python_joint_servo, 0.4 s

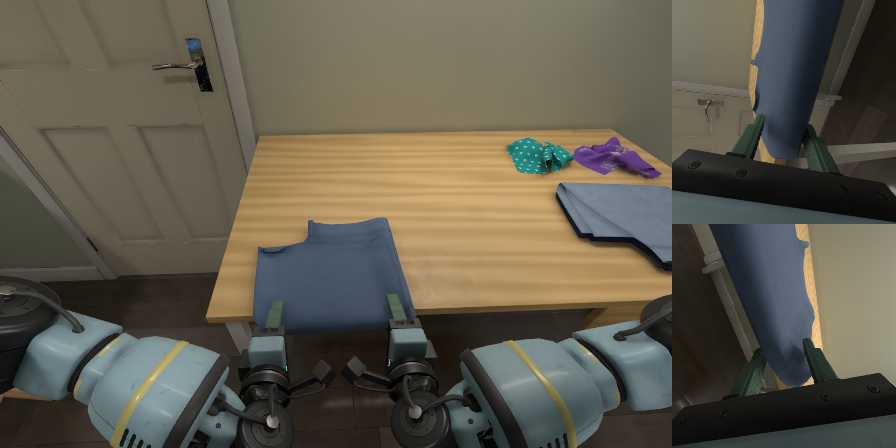R joints 97 28 -118 120 -18 -94 23, 500 -100 790, 95 3 -31, 31 1 95, 50. L joints 99 24 -122 119 -13 -102 28, 491 104 783, 95 5 -31, -31 0 -95, 50. Torso joints 378. Base. Head 0 43. Camera 208 0 1285, 73 0 -68, 0 -100 0
right.servo_j([1.685, 0.496, -2.054, 2.091, -0.311, -1.645, 0.397])
right.gripper.move(0.050)
left.servo_j([1.730, 0.412, -2.135, 2.072, -0.221, -1.775, 0.494])
left.gripper.move(0.050)
torso.move(0.378)
base.move(0.000, 0.000, 0.000)
head.move(0.000, 0.751)

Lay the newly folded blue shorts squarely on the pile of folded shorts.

right.gripper.move(0.033)
left.servo_j([1.731, 0.412, -2.134, 2.074, -0.220, -1.776, 0.493])
left.gripper.move(0.033)
